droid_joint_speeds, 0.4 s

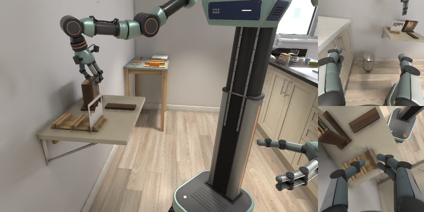R joints 51 9 42 -2 -111 -117, 584 -348 215, -30 -9 -95, -32 95 2, 26, tips 0 -22 146, 12 21 146, -12 21 147. L joints -17 42 72 137 -60 -23, 427 363 146, 62 -74 -26, -75 -65 5, 126, tips 0 75 145, 12 -74 147, -12 -74 147. Torso joints 921. Base. Camera 920 483 469, -60 -69 -40, -76 65 3

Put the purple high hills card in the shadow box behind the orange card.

[-0.15, -0.18, 0.09, -0.27, 0.28, -0.77, 0.79, 0.000, 0.000, 0.000, 0.000, 0.000, 0.000, 0.000, 0.000, 0.000, 0.00, 0.00, 0.00, 0.00, 0.00, 0.00, 0.00, 0.000, 0.000, 0.000, 0.000, 0.000, 0.000, 0.000, 0.000, 0.000, 0.000, 0.000, 0.000, 0.000]
